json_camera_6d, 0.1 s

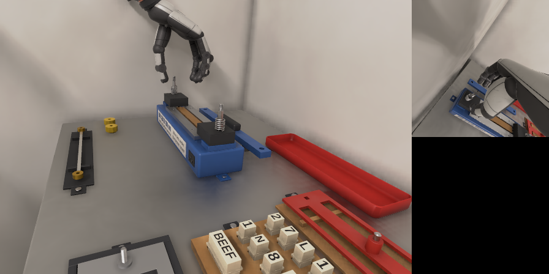R -75 -178 750, -4 93 37, 90 -12 41, 69, tips 21 21 176, 30 111 178, 6 111 178, -18 112 172, -39 114 155. Base. Camera 266, 5 -93 -38
{"arm": {"position": [-0.075, -0.178, 0.750], "rotation": [-0.427, -0.356, 0.831, 0.903, -0.124, 0.410], "gripper": 0.069, "thumb": [0.021, 0.021, 0.176], "index": [0.030, 0.111, 0.178], "middle": [0.006, 0.111, 0.178], "ring": [-0.018, 0.112, 0.172], "little": [-0.039, 0.114, 0.155]}, "base": [0.000, 0.000, 0.000]}

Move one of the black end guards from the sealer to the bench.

{"arm": {"position": [-0.091, -0.149, 0.762], "rotation": [-0.428, -0.362, 0.828, 0.902, -0.119, 0.414], "gripper": 0.069, "thumb": [0.021, 0.021, 0.176], "index": [0.030, 0.111, 0.178], "middle": [0.006, 0.111, 0.178], "ring": [-0.018, 0.112, 0.172], "little": [-0.039, 0.115, 0.155]}, "base": [0.000, 0.000, 0.000]}
